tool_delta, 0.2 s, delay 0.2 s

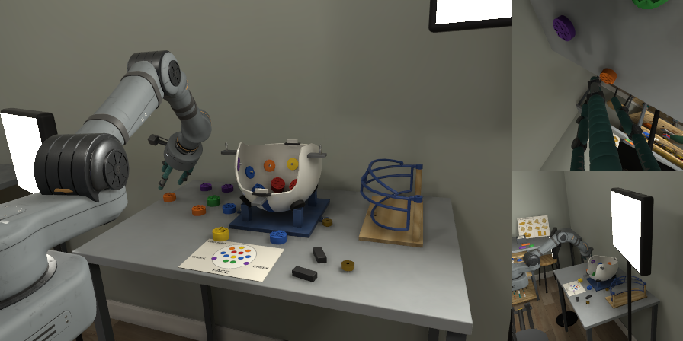R -304 359 1172, -46 65 60, 39 76 -53, 61. Base. Camera 437, -2 29 96, 100 7 0

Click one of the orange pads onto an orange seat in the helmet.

R500505510501501498500 B500500500
